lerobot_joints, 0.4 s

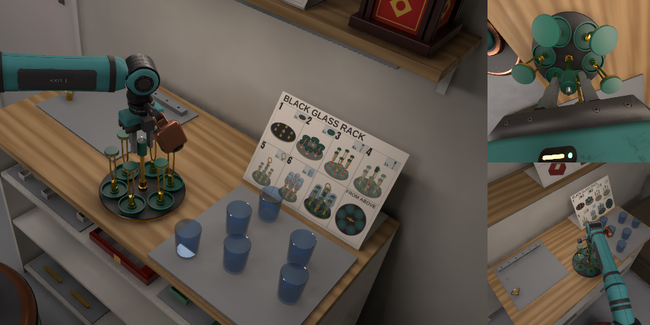R joints 45 1 95 0 84 72, 488 -434 175, 0 0 -100, 89 -46 0, 38. Base. Camera -449 -1083 1064, 73 27 -63, 43 -90 11
{"j1.pos": 45.5, "j2.pos": 1.1, "j3.pos": 94.9, "j4.pos": 0.1, "j5.pos": 84.1, "j6.pos": 71.8, "grip.pos": 34, "forward.pos": 0.0, "left.pos": 0.0, "turn_left.pos": 0.0}

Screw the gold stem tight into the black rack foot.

{"j1.pos": 45.4, "j2.pos": 1.1, "j3.pos": 94.9, "j4.pos": 0.0, "j5.pos": 83.9, "j6.pos": 11.3, "grip.pos": 34, "forward.pos": -0.1, "left.pos": -0.1, "turn_left.pos": 0.0}
